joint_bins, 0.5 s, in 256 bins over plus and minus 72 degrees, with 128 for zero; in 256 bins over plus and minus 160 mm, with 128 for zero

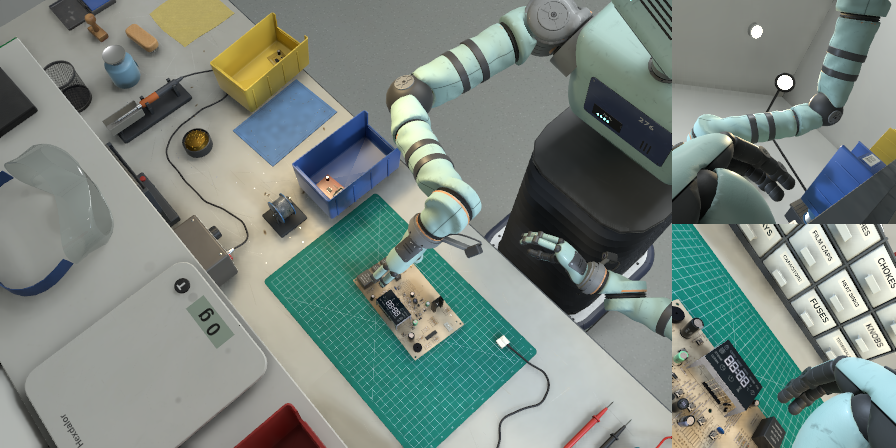R joints 86 36 -52 90 84 -123 103, 620 -90 83, -1 -18 -98, 100 -8 0, 62, tips 13 2 104, 18 77 106, 3 77 105. L joints 53 64 -85 128 -95 -43 165, 367 24 5, 34 -84 -42, -16 39 -91, 38, tips 13 -14 104, 18 -65 105, 4 -65 105. Torso joints 171. Camera 928 229 1197, -23 -38 -90, -77 64 -8

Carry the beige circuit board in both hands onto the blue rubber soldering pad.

129 113 125 101 109 148 111 146 128 134 128 128 123 128 128 122 128 128 128 128 128 128 128 128 121 128 128 128 128 128 128 128 128 128 128
